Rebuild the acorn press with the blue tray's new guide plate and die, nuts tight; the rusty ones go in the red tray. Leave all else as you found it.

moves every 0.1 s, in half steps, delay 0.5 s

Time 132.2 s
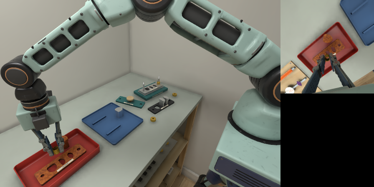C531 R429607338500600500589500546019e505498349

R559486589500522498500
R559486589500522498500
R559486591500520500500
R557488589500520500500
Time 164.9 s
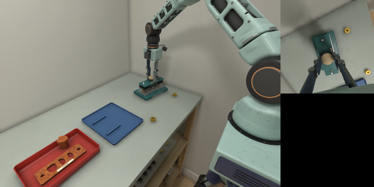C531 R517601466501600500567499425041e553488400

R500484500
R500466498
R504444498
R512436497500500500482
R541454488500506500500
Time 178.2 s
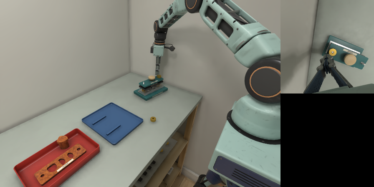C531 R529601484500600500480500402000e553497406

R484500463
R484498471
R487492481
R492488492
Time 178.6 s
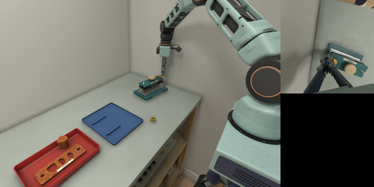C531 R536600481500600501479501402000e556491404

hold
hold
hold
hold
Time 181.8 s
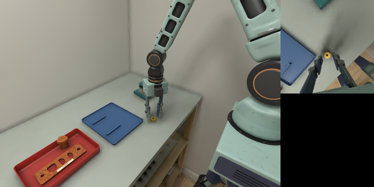C531 R515617396500600500596500529040e551469378

hold
R500510500
R500520502
R500524502
R500520502
R500512502
hold
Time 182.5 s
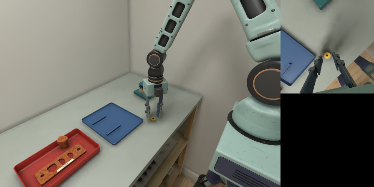C531 R515617396500600500596500529040e551469379

R500500498
R500500498500500500481
hold
R500500500
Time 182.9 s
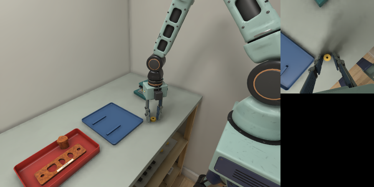C531 R515622396500600500596500529040e548472381

hold
hold
hold
R500500500500500500493
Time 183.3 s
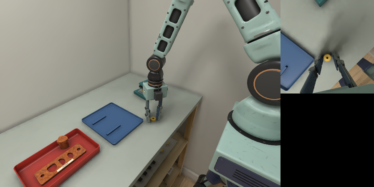C531 R515622396500600500596500529034e548472381

R500500500500500500504
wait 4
R500484500
R498468506
R495454524500504500500
R491448546500506500500
R490454568500508500500
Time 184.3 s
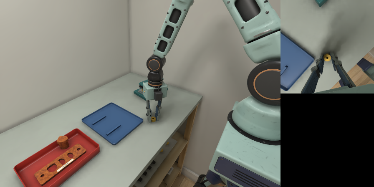C531 R515622396500600500596500529027e548472381

R485462583500508500500
R483466591500510500500
R483468591500510500500e516516531
R485466593502510500500
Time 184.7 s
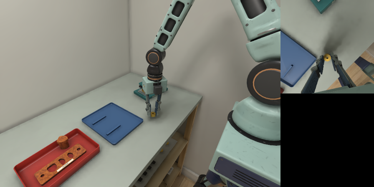C531 R514615400500600500596500528027e552469379

R487464593502510500500
R483464593502510502500
R483466591500510500500
R485466591500510500500
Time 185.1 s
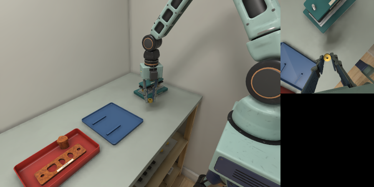C531 R511606418501600500598499521027e557469383

R485468591502510500500
R488480581502510500500
R488498565502508500500
R492514540
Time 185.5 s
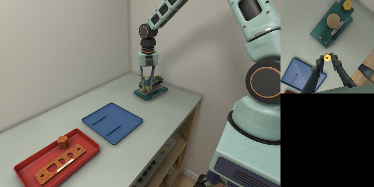C531 R508598438500600500599500514027e559474389

R497520516
R500514504
R500506500
hold
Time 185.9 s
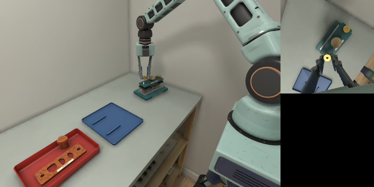C531 R505593456501600499600499506027e556482397

hold
hold
hold
hold
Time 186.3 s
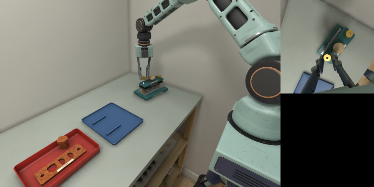C531 R504596460501600500600499505027e554487400

hold
R501500490
R499502480
R499502476
R501504478
R501506486
R498510494
R498510498
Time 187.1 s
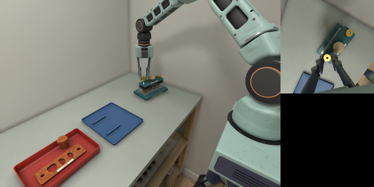C531 R504596459501600500600499505027e555487399

R500510500500508502500
R500508500500546502500e496500500
R500506500500586500500e484498491
R500504500500604498500
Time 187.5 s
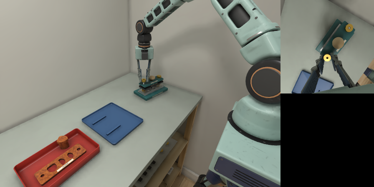C531 R504597455500600500600500505027e555484397

R500500500502600498500
R500500500502564498500
hold
hold
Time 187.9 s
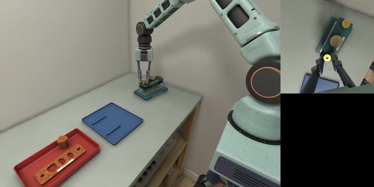C531 R504599455500600500598500481027e554485398

hold
R500500500500500500511
hold
hold
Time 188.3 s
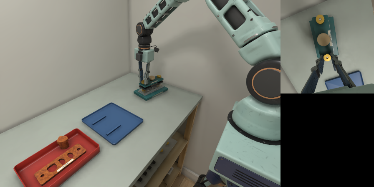C531 R504600455500600500572500430027e549484395

R500500500
R491502489
R473504473
R468506468
R479504479
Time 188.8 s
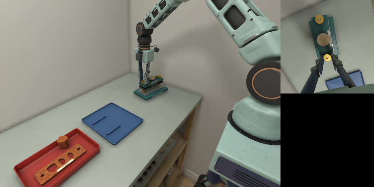C531 R504600455500600500572500430034e549484394

R492500492
hold
hold
R500502500498500500462
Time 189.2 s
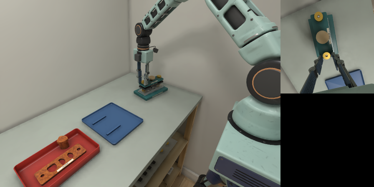C531 R501600452500600500572500430038e547484393

hold
R500500500
hold
hold
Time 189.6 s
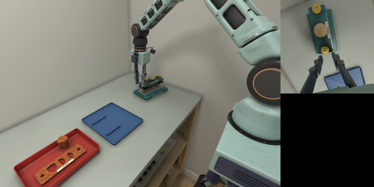C531 R499601449500600500572500430038e546483392

hold
R500500502502498500500
R497500516500484500500
R494500530500470500500
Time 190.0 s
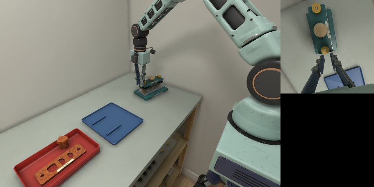C531 R499601449500600500572499430018e546484392

R498502534500466500500
R506502534500464500500
R516502537500464500500e521518525
R522502533500464500500
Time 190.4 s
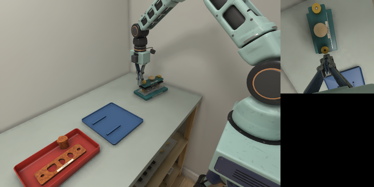C531 R498601449500600500572500430000e546483392

R525500523500464500500
R531500516500464500500
R542500506500464500500
R546500493498464498500
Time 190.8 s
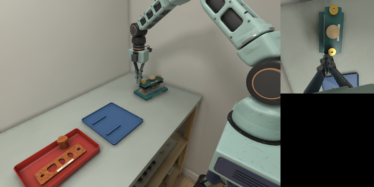C531 R497600455500600500587500450000e546488396

R531500484500462500500
R525502479498462500500
R522502469496464498500
R508502458496464498500
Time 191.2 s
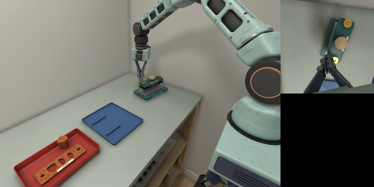C531 R500601461499600500597501475000e551490400

R498500462498462500500
R496500466498464500500
R486500469498464502500
R472500470498462502500
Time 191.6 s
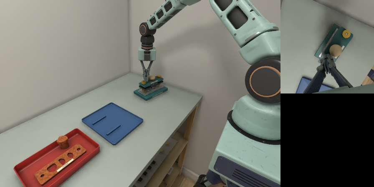C531 R509600461499600501600501502000e557486400

R459500478500462502500
R463500488500464500500e496510506
R468500498500464502500
R467500510500464502500
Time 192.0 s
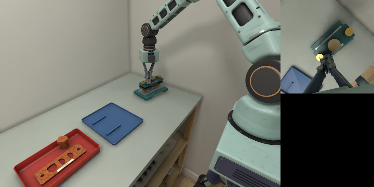C531 R511601453501600500596499529000e560483398

R467500524502464502500
R476500529500464500500
R484500527500464502500
R488500531500464502500
